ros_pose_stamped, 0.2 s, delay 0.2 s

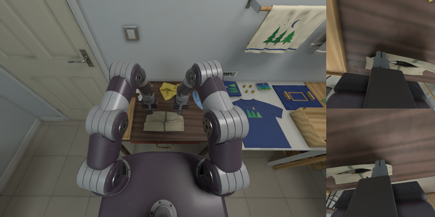R 467 -111 865, 0 -1 -100, -3 -100 1, 2. L 475 86 861, 1 -1 -100, -2 -100 1, 2. Base. Head 0 57. Camera 13 0 1618, 54 0 -84, 0 -100 0
right_pose: {position: {x: 0.4669, y: -0.1106, z: 0.8654}, orientation: {x: 1.000, y: -0.013, z: 0.001, w: 0.003}}
right_gripper: {position: 0.0018}
left_pose: {position: {x: 0.4750, y: 0.0858, z: 0.8615}, orientation: {x: 1.000, y: -0.009, z: 0.007, w: 0.003}}
left_gripper: {position: 0.0019}
base: {forward: 0.0000, left: 0.0000, turn_left: 0.000}
head: {pan: 0.002, tilt: 1.001}

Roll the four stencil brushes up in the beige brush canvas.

right_pose: {position: {x: 0.4632, y: -0.1101, z: 0.8706}, orientation: {x: 1.000, y: -0.013, z: 0.000, w: 0.003}}
right_gripper: {position: 0.0000}
left_pose: {position: {x: 0.4709, y: 0.0857, z: 0.8646}, orientation: {x: 1.000, y: -0.009, z: 0.006, w: 0.003}}
left_gripper: {position: 0.0000}
base: {forward: 0.0000, left: 0.0001, turn_left: 0.000}
